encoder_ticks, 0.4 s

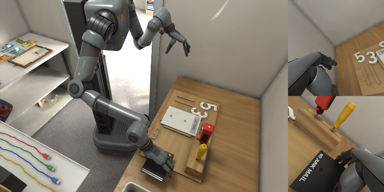R joints -24 33 17 97 32 -43 7, 386 -594 61, 4 -5 -100, 93 -36 6, 96, tips 17 -22 117, 29 101 124, 6 101 122, -19 116 116. L joints 21 -3 -48 123 -17 -115 45, 437 -28 324, 0 0 -100, -100 0 0, 96, tips 17 13 122, 29 -106 123, 6 -107 125, -18 -107 121. Torso joints 765. Base. Camera 350 -965 875, -8 70 -71, 99 12 1
1776,2426,2244,3156,2413,1557,2124,96,17,-22,117,29,101,124,6,101,122,-19,116,116,2291,2018,1501,3448,1849,741,2562,96,17,13,122,29,-106,123,6,-107,125,-18,-107,121,765,0,0,2048

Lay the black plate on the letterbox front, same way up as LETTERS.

1758,2454,2216,3184,2474,1568,2066,96,17,-22,117,28,98,124,6,98,123,-19,115,116,2291,2019,1501,3448,1849,742,2562,96,17,13,122,29,-106,123,6,-107,125,-18,-107,121,765,0,0,2048
